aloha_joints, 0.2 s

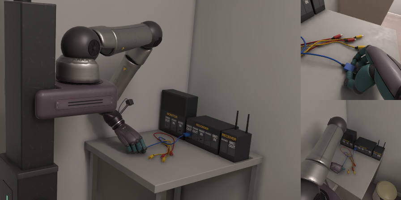R joints -18 85 31 99 79 -75 38, 427 161 -3, 46 3 -88, 4 -100 -2, 6, tips 19 32 107, 18 63 108, 6 43 67, -10 40 59, -21 40 53. Torso joints 830. Base. Camera -484 -1042 556, 60 77 -22, 79 -60 7
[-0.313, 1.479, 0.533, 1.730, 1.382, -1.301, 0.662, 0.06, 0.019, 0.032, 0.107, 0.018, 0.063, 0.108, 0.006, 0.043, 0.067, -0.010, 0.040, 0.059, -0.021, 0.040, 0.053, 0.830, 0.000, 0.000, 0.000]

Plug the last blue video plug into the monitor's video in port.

[-0.315, 1.469, 0.536, 1.754, 1.380, -1.306, 0.684, 0.00, 0.021, 0.055, 0.092, 0.023, 0.041, 0.093, 0.006, 0.043, 0.065, -0.010, 0.041, 0.057, -0.021, 0.041, 0.052, 0.830, 0.000, 0.000, 0.000]
